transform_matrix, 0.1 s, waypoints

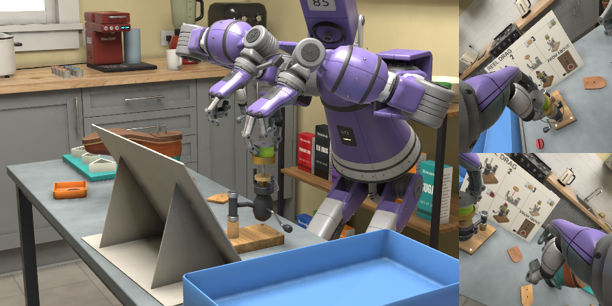R 523 -46 230, 0 0 -100, 94 -34 0, 28, tips 16 17 107, 16 77 108, 6 44 74, -10 40 66. L 608 131 220, 0 0 -100, -94 34 0, 36, tips 14 -19 124, 24 -70 125, 6 -70 126, -10 -44 56. Base. Camera 1777 1040 575, -74 -63 -24, -65 76 0
right matrix: 0.342 0.940 0.000 0.523 0.940 -0.342 0.000 -0.046 0.000 0.000 -1.000 0.230; gripper: 0.028; thumb: 0.016 0.017 0.107; index: 0.016 0.077 0.108; middle: 0.006 0.044 0.074; ring: -0.010 0.040 0.066
left matrix: -0.343 -0.940 0.000 0.608 -0.940 0.343 0.001 0.131 -0.001 0.000 -1.000 0.220; gripper: 0.036; thumb: 0.014 -0.019 0.124; index: 0.024 -0.070 0.125; middle: 0.006 -0.070 0.126; ring: -0.010 -0.044 0.056
base: 0.000 0.000 0.000

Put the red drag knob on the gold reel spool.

right matrix: 0.333 0.943 -0.002 0.523 0.943 -0.333 -0.002 -0.046 -0.002 -0.001 -1.000 0.230; thumb: 0.016 0.016 0.107; middle: 0.006 0.043 0.073
left matrix: -0.334 -0.942 0.002 0.608 -0.942 0.334 0.000 0.131 -0.001 -0.002 -1.000 0.198; gripper: 0.021; thumb: 0.015 -0.036 0.121; index: 0.023 -0.063 0.123; middle: 0.006 -0.062 0.123
